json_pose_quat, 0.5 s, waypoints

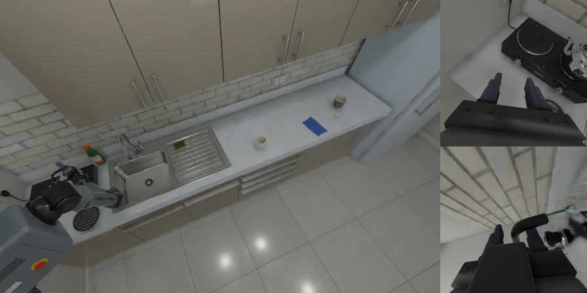R 658 -233 276, 98 16 7, 4 19 -98, 48. L 472 80 216, 70 0 -72, 0 -100 0, 50. Base. Camera -689 -456 1394, 41 -41 -81, -77 -64 -7
{"right": {"position": [0.658, -0.233, 0.276], "rotation": [0.598, -0.476, 0.486, -0.424], "gripper": 0.048}, "left": {"position": [0.472, 0.080, 0.216], "rotation": [0.000, 0.927, 0.000, 0.376], "gripper": 0.050}, "base": [0.000, 0.000, 0.000]}

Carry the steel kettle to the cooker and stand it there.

{"right": {"position": [0.594, -0.242, 0.272], "rotation": [0.597, -0.476, 0.487, -0.424]}, "left": {"position": [0.473, 0.080, 0.216]}}
